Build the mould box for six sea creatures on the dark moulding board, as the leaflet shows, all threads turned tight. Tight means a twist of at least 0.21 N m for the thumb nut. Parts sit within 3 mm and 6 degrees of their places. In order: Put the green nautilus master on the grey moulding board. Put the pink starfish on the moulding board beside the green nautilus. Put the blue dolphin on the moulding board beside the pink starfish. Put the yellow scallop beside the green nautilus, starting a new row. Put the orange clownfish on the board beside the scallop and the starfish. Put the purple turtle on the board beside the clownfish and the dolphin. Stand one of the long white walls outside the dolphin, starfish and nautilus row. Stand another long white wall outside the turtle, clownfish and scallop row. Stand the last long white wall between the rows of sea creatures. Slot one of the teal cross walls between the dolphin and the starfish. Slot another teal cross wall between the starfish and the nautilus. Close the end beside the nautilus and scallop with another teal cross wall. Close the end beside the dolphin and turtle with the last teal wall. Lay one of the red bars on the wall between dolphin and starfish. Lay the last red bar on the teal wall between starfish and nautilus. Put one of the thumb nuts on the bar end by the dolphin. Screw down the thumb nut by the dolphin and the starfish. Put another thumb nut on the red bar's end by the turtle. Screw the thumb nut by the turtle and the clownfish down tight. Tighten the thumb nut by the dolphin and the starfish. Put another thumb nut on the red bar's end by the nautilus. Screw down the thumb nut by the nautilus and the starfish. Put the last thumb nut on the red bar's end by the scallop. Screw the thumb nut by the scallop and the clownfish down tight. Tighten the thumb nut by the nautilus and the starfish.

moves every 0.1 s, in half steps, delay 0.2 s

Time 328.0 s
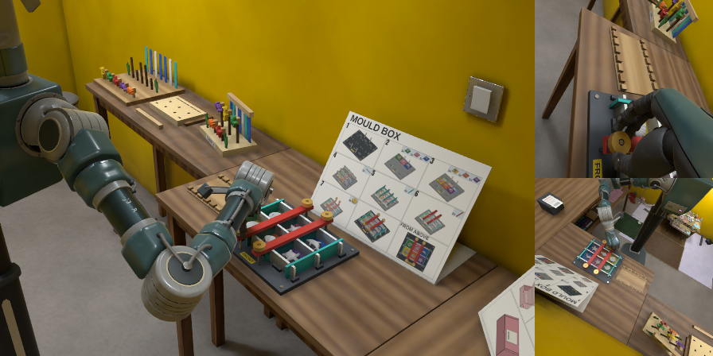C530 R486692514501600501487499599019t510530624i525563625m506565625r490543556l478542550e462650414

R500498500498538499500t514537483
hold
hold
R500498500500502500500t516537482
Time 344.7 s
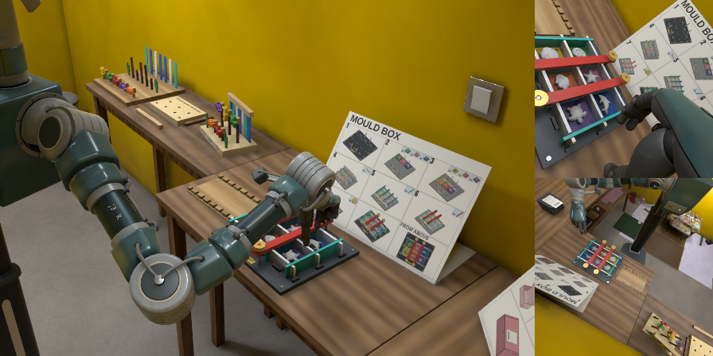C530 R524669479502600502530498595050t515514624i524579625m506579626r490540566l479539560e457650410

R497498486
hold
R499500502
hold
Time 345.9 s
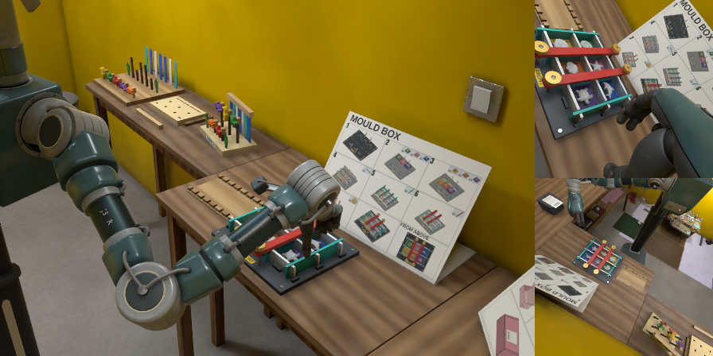C530 R524667469502600501527498596050t515514624i524579625m506579626r490540566l479539560e453652409

done
